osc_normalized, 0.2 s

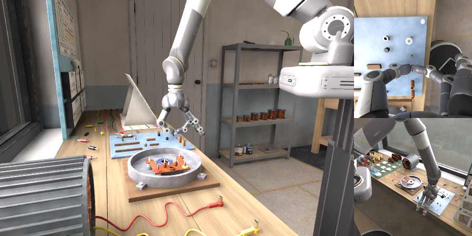R 550 -71 20, 0 0 -100, -89 -46 0, 7, tips 0 -17 158, 30 109 169, 0 14 160, -30 109 169. Base. Camera 339 792 286, 23 -95 -22, -97 -23 0

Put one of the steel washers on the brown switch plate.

[-0.005, 0.158, 0.149, 0.004, 0.003, 0.346, 1.00, 0.000, 0.000, 0.000, 0.000, -0.018, 0.010, 0.000, 0.000, 0.000, 0.000, -0.013, 0.009, 0.000, 0.000, 0.000]
